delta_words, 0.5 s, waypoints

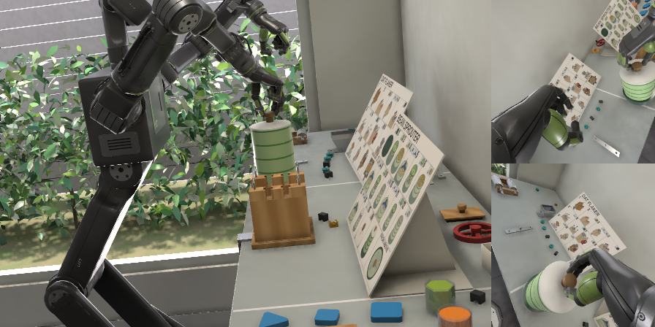R 24 331 1776, -1 100 0, 87 1 49, 22, tips 15 27 124, 24 64 125, 7 64 125, -10 42 56, -22 42 51. L 69 207 2018, -1 100 0, -83 -1 55, 14, tips 17 -27 106, 17 -67 107, 7 -43 74, -10 -40 66, -21 -39 59. Base. Camera 583, -3 26 97, 99 13 0

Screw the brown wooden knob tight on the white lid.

R down 3 cw 57 close 15t504531488i497485495m499485494r500500500l501499500 L right 0 open 1t501501499i500500500m500500500r500500500l500500500 B500500500
